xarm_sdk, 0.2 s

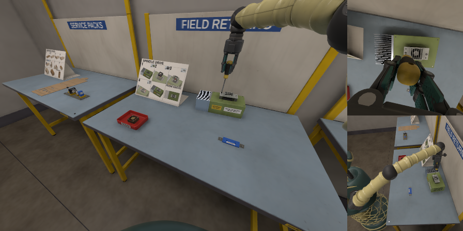R 925 -56 277, 0 1 -100, -29 -96 -1, 31. Base. Camera 133 26 476, 77 24 -59, 30 -95 0
arm.set_servo_cartesian([925.0, -56.0, 277.3, -179.6, 0.0, -17.1])
arm.set_gripper_position(232)
base.move(0.0, 0.0, 0.0)

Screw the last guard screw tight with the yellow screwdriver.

arm.set_servo_cartesian([925.2, -57.3, 282.5, -179.6, 0.0, -14.4])
arm.set_gripper_position(131)
